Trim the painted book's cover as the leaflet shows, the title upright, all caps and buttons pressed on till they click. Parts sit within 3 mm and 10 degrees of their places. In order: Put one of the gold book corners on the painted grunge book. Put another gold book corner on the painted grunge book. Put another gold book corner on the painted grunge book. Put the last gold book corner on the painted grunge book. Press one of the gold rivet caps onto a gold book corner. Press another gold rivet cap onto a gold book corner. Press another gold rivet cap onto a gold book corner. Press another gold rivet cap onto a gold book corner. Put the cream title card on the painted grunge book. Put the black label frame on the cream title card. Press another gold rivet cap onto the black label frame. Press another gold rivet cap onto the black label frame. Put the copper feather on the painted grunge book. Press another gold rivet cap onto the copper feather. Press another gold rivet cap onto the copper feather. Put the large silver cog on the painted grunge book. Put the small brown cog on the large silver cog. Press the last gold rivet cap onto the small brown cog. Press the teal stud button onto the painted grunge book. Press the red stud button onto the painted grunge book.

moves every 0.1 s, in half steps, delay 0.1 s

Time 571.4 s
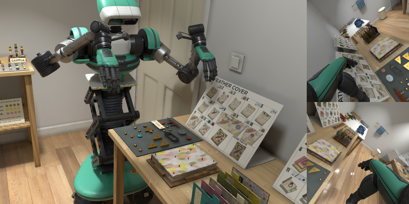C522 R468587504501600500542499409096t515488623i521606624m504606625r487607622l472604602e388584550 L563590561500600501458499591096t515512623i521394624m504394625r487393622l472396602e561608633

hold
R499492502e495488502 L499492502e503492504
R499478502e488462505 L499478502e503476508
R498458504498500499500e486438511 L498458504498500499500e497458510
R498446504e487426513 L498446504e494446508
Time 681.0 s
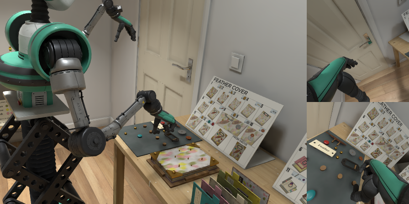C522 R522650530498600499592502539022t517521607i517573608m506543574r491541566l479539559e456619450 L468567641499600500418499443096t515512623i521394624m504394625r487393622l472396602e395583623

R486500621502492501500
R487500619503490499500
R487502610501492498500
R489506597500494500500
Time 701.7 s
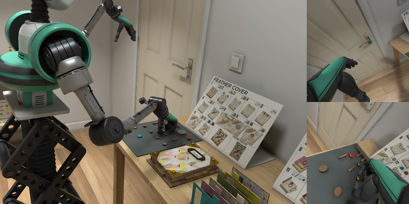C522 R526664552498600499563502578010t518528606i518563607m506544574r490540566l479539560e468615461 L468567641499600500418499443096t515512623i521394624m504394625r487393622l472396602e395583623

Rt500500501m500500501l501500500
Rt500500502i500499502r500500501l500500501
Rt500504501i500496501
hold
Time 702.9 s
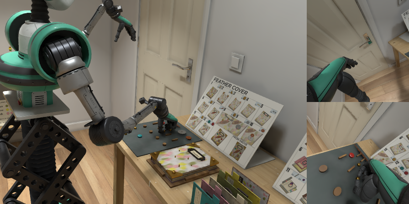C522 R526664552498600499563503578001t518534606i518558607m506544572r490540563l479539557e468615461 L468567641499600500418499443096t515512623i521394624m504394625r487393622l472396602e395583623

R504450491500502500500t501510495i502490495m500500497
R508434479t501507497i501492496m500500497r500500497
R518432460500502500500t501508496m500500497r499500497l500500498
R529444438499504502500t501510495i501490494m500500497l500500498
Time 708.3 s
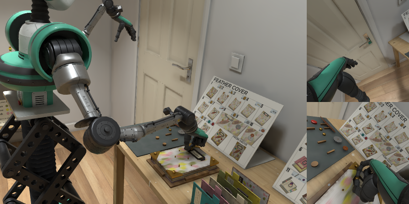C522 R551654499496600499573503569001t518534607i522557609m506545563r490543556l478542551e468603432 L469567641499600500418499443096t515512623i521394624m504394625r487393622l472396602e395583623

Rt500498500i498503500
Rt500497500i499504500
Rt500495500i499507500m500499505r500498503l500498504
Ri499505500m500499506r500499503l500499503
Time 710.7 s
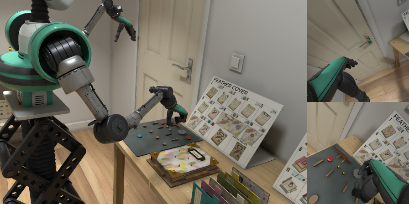C522 R535651550497600499580503559010t517529607i518565608m506544574r490540566l478539560e472614465 L468567641499600500418499443096t515512623i521394624m504394625r487393622l472396602e395583623

R486540542
R492534521
R496522507
hold
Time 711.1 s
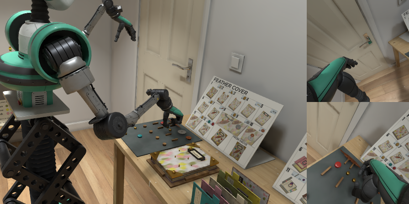C522 R533657556497600499581503559010t517529607i518565608m506544574r490540566l478539560e470615469 L468567641499600500418499443096t515512623i521394624m504394625r487393622l472396602e395583623

R501504498
R501500498
R501500498500502500500
hold
hold
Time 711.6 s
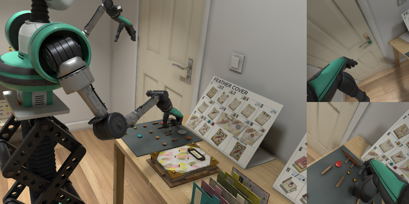C522 R534658556498600499581503559010t517529607i518565608m506544574r490540566l478539560e470615469 L468567641499600500418499443096t515512623i521394624m504394625r487393622l472396602e395583623

R498502499
R498504499
R499510497
R501516498
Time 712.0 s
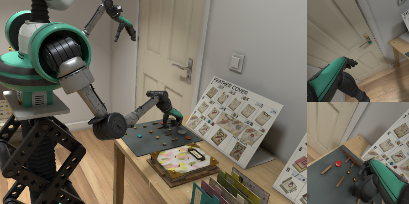C522 R533659556498600499581503558010t517529607i518565608m506544574r490540566l478539560e470615469 L468567641499600500418499443096t515512623i521394624m504394625r487393622l472396602e395583623

R500518500
R500518500
R500512500
R500508500
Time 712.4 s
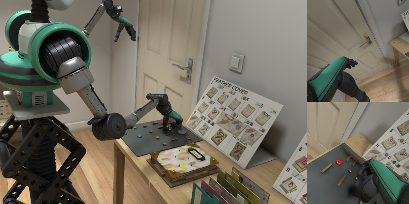C522 R534663556497600499581503558010t517529607i518565608m506544574r490540566l478539560e469616470 L468567641499600500418499443096t515512623i521394624m504394625r487393622l472396602e395583623

hold
hold
hold
Rt500505500i500495500
hold
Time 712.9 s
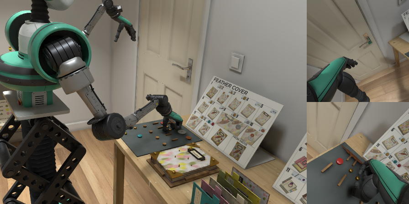C522 R534664556498600499581503558009t517530607i518564608m506544574r490540566l478539560e469616470 L468567641499600500418499443096t515512623i521394624m504394625r487393622l472396602e395583623

Ri500495500
Ri500495500
Rt500501500i500495500
Rt500498500i500499500
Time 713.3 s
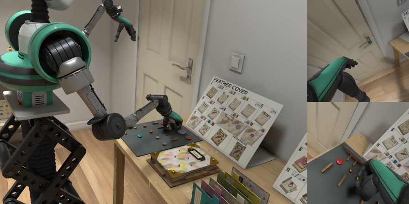C522 R534663556498600499581503558002t517534607i518558608m506544574r490540566l478539560e469616470 L468567641499600500418499443096t515512623i521394624m504394625r487393622l472396602e395583623

Rt501504497i501495497m500500499r500500499l501501499
Rt501511493i502490493m500500497r500500497l501500497
Rt502516491i503486491
Rt502514492m500500497r500500497l501500497
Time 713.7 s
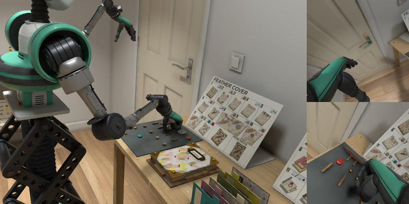C522 R534663556498600499581503558001t518535605i518558608m506544572r490540563l479539557e469616470 L468567641499600500418499443096t515512623i521394624m504394625r487393622l472396602e395583623

R498494499t502516492i504484490m500500497r500500497l501501497
R498482499m500500497
R503462495m500500497r500500497l500500498
R506436487m500500497r500501497l500500498
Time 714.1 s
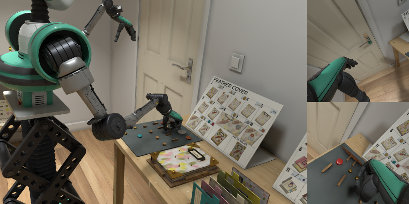C522 R534660555498600499581502558001t518535606i518558608m506544568r490540560l479540555e469615469 L468567641499600500418499443096t515512623i521394624m504394625r487393622l472396602e395583623

R512428468500502500500
R520432443500504500500m500500497r500501498l500501498
R530452419500504500500
R537472400500504500500
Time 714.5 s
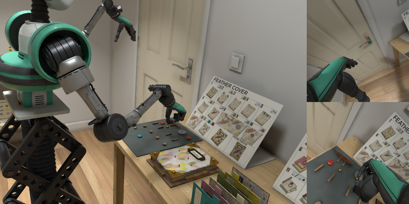C522 R537647545498600500583502556001t518535606i518558608m507544565r490541558l479540552e472613461 L468567641499600500418499443096t515512623i521394624m504394625r487393622l472396602e395583623

R540490390499506502500i504483489m500501498r500501499l500501499
R541498387499506502500
R544500386497506501500
R542498385498506499500r499501499l500501499
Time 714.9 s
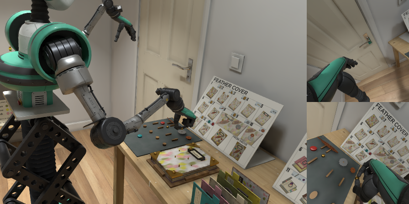C522 R546646521497600499585503553001t518535606i518557609m507545563r490542557l478541551e471610446 L468567641499600500418499443096t515512623i521394624m504394625r487393622l472396602e395583623

R541498387500506500500
R541498387500506500500
R540498395498506499500
R536500406497506501500
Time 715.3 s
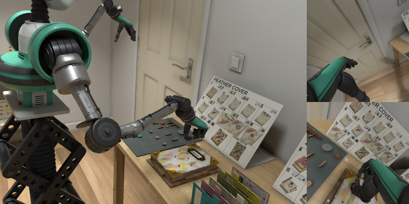C522 R554645498498600499587502549001t518535606i518557609m507545563r490542556l478542551e468604434 L468567641499600500418499443096t515512623i521394624m504394625r487393622l472396602e395583623

R527502429
R517506453500502500500
R509510473
R503516490
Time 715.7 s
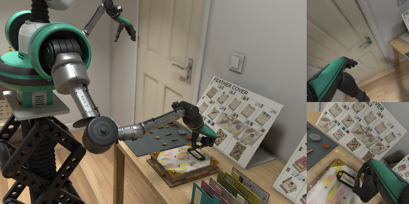C522 R558647487497600499588503548001t518535606i518557609m507545563r490542556l478542551e467602430 L468567641499600500418499443096t515512623i521394624m504394625r487393622l472396602e395583623

R501512498
R499508502
R500502500
hold
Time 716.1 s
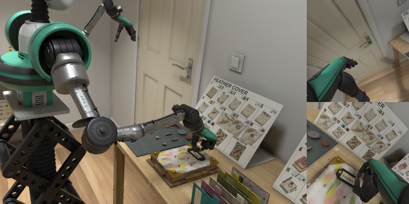C522 R558649486497600499588503548001t518535606i518557609m507545563r490542556l478542551e467603430 L468567641499600500418499443096t515512623i521394624m504394625r487393622l472396602e395583623

hold
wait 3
R502498496t501515492i504483487r500501500
R503498490
R507502481
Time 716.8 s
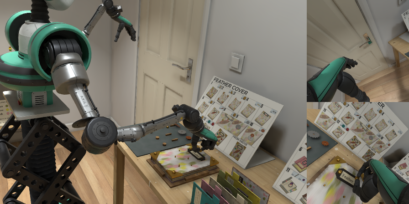C522 R558648486497600499588503548001t518535606i518557609m507545563r490543556l478542551e467602430 L468567641499600500418499443096t515512623i521394624m504394625r487393622l472396602e395583623

R509506478
R507512481500502500500
R505516487
R503518495
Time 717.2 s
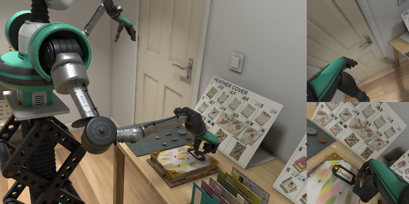C522 R560650482497600499588503547001t518535606i518557609m507545563r490543556l478542551e467602429 L468567641499600500418499443096t515512623i521394624m504394625r487393622l472396602e395583623

R501516498
R500512500
R500508500
R500506500
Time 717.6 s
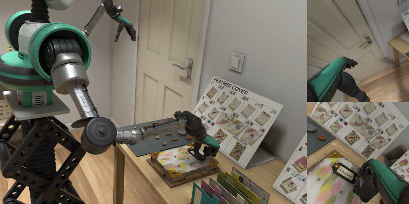C522 R560654482497600499588503547001t518535606i518557609m507545563r490543556l478542551e466603430 L468567641499600500418499443096t515512623i521394624m504394625r487393622l472396602e395583623

R500508500
R500508500
R498512499
R498514499
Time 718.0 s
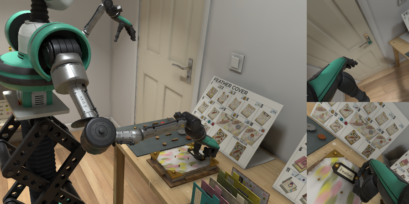C522 R560654482497600499588503547001t518535606i518557608m507545563r490543556l478542551e466603430 L468567641499600500418499443096t515512623i521394624m504394625r487393622l472396602e395583623

hold
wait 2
R500506500
R500502500t501515493
R500496500
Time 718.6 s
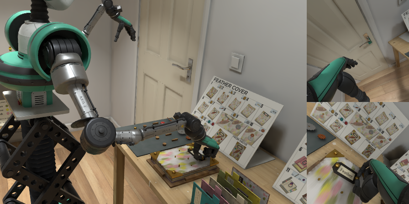C522 R560654482497600499588503547001t518535606i518557608m507545563r490543556l478542551e466603430 L468567641499600500418499443096t515512623i521394624m504394625r487393622l472396602e395583623

R498492499
R498490499
hold
R500492500
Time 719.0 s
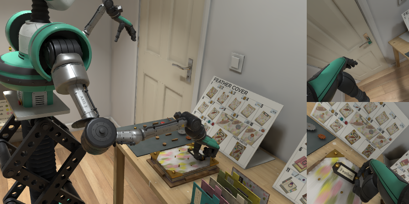C522 R560654482497600499588504547001t518535606i518557609m507545563r490543556l478542551e466603430 L469567641499600500418499443096t515512623i521394624m504394625r487393622l472396602e395583623

hold
hold
Rt501511494i503487490
Rt500504498i501495497
Rt500499500i500501500
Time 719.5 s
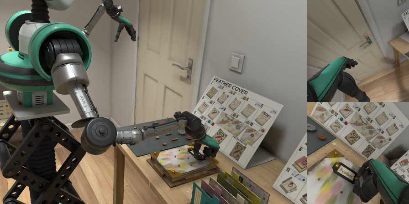C522 R560654482497600499588503547001t518535607i518557608m507545563r490543556l478542551e466603430 L469567641499600500418499443096t515512623i521394624m504394625r487393622l472396602e395583623

Ri500502500
Rt500498500i500503500
Rt500497500i499504500m500500501
Rt500492501i499509500m500499505r500500503l500499501
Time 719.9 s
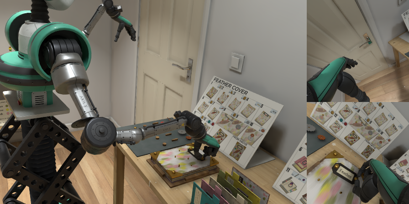C522 R560653482497600499588503547003t518534607i518558608m507545563r490543556l478542551e466603430 L468567641499600500418499443096t515512623i521394624m504394625r487393622l472396602e395583623

Rt499489501i498512500m500498507r500498506l501498505
Rm500498508r500499504l500498504
Rt499495500m500500506r500498506l501498506
Rt500499499m500501504
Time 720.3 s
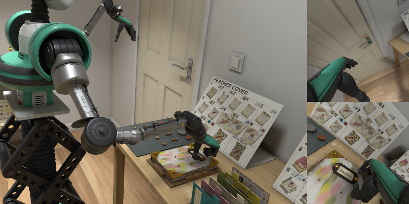C522 R560653482497600499588503547019t517523608i517571608m507543571r490542561l478540555e466603430 L468567641499600500418499443096t515512623i521394624m504394625r487393622l472396602e395583623

Rr500498503l501499504
Rt500500499i500500499r500500502
R500498500m500500501
R500496500r500500501
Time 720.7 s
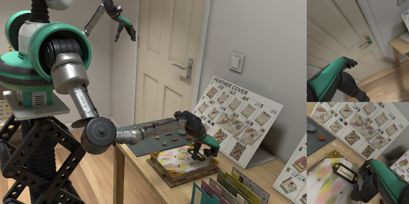C522 R560653482497600499588503547020t517522607i517571608m507544573r490540565l479539559e466603430 L468567641499600500418499443096t515512623i521394624m504394625r487393622l472396602e395583623

R500486500
R499476502
R496476512
R494484526
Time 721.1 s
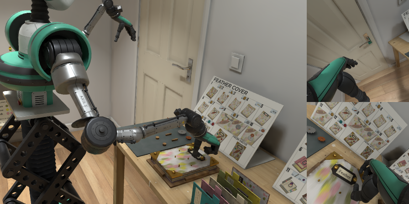C522 R560650482497600499588503547020t517522606i517571607m506544574r490540566l479539559e467602429 L468567641499600500418499443096t515512623i521394624m504394625r487393622l472396602e395583623

R487492552500498500500
R481496578
R475500604500498500500
R473500621
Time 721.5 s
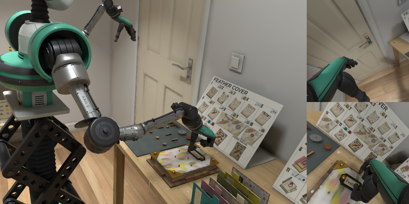C522 R556649497497600499588503548020t517522606i517571607m507544574r490540566l479539559e469605435 L468567641499600500418499443096t515512623i521394624m504394625r487393622l472396602e395583623

R470500626500498500500
R470500626
R470500626503498499500
R470500626503498499500
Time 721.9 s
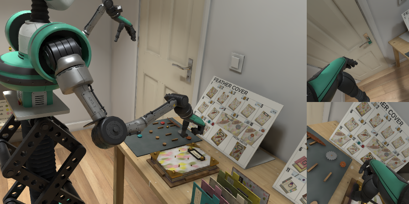C522 R551649524497600499587503549020t517522606i517571607m507544574r490540566l479539559e473610451 L468567641499600500418499443096t515512623i521394624m504394625r487393622l472396602e395583623

R470500626
R470500626500498500500
R470500626
R470500626500498500500
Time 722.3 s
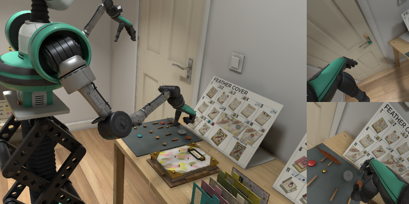C522 R545649550497600499587503550020t517522606i517571607m506544574r490540566l479539559e475612470 L468567641499600500418499443096t515512623i521394624m504394625r487393622l472396602e395583623

R472502618501498498500
R476506606
R481520582503498499500e508480555
R486530555e517478529
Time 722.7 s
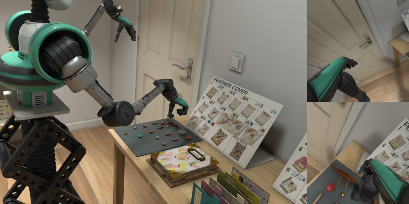C522 R540650573498600499586502551020t517522606i517571607m506544574r490540566l479539559e476608487 L468567641499600500418499443096t515512623i521394624m504394625r487393622l472396602e395583623

R495532524e517484506
R499524506e510494498
R500512500e504498496
hold
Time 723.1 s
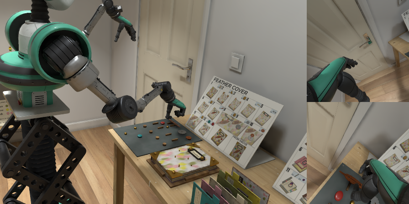C522 R540655576498600499586502551020t517522606i517571607m506544574r490540566l479539559e478606488 L468567641499600500418499443096t515512623i521394624m504394625r487393622l472396602e395583623

hold
hold
R501500498
hold
hold
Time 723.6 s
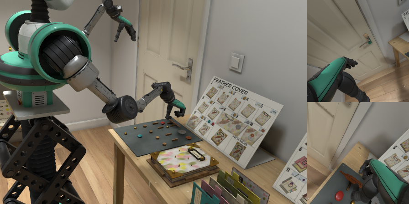C522 R540655576498600500586502551020t517522606i517571607m507544574r490540566l479539559e479606488 L468567641499600500418499443096t515512623i521394624m504394625r487393622l472396602e395583623

hold
R499502497499502502500
R500504496499504502500
R499510497
R501516498
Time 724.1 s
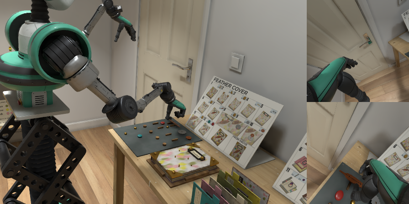C522 R540656575497600499587503550020t517522606i517571607m506544574r490540566l479539559e478606488 L468567641499600500418499443096t515512623i521394624m504394625r487393622l472396602e395583623

R500518500
R500516500
R498512499
R500508500
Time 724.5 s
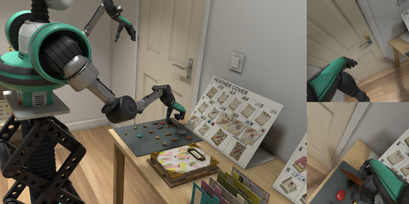C522 R540660575497600499587503550020t517522606i517571607m506544574r490540566l479539559e478607488 L468567641499600500418499443096t515512623i521394624m504394625r487393622l472396602e395583623

R504504502
R507500504
R509500504
R509500504
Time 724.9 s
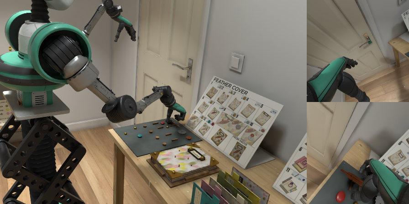C522 R541661576497600499587503550020t517522606i517571607m506544574r490540566l479539559e478606490 L468567641499600500418499443096t515512623i521394624m504394625r487393622l472396602e395583623

R509500504
R508500506
R508502506
R508502506
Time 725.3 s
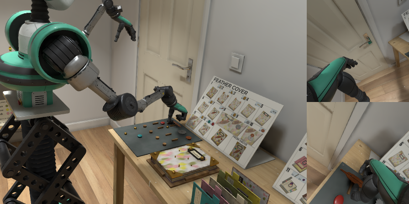C522 R543661577497600499587503550020t517522606i517571607m506544574r490540566l479539559e479605492 L468567641499600500418499443096t515512623i521394624m504394625r487393622l472396602e395583623

R509502504
R507502504
R502502501
R496500498
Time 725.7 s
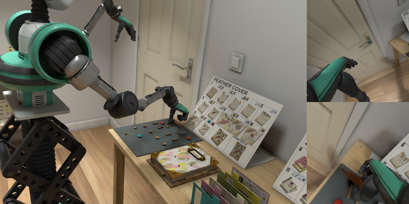C522 R544662578497600499587503550020t517522606i517571607m506544574r490540566l479539559e479604493 L468567641499600500418499443096t515512623i521394624m504394625r487393622l472396602e395583623

hold
hold
hold
hold
